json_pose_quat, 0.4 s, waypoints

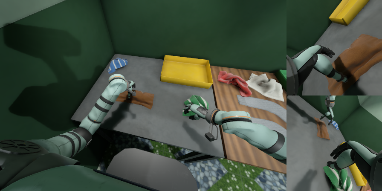R 393 -136 891, 13 12 -98, 70 70 18, 18, tips 13 24 104, 18 55 105, 3 54 105. L 502 207 845, 0 0 -100, -100 3 0, 76, tips 13 5 104, 18 -84 105, 4 -83 105. Base. Head 14 49. Camera 121 18 1381, 56 16 -81, 25 -97 -3
{"right": {"position": [0.393, -0.136, 0.891], "rotation": [0.034, 0.381, 0.920, 0.082], "gripper": 0.018, "thumb": [0.013, 0.024, 0.104], "index": [0.018, 0.055, 0.105], "middle": [0.003, 0.054, 0.105]}, "left": {"position": [0.502, 0.207, 0.845], "rotation": [0.002, 0.696, -0.718, 0.001], "gripper": 0.076, "thumb": [0.013, 0.005, 0.104], "index": [0.018, -0.084, 0.105], "middle": [0.004, -0.083, 0.105]}, "base": [0.000, 0.000, 0.000], "head": [0.250, 0.848]}

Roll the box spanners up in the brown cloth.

{"right": {"position": [0.393, -0.135, 0.891]}, "left": {"position": [0.473, 0.254, 0.861], "rotation": [-0.001, 0.680, -0.733, -0.001], "index": [0.018, -0.083, 0.105]}, "head": [0.248, 0.848]}
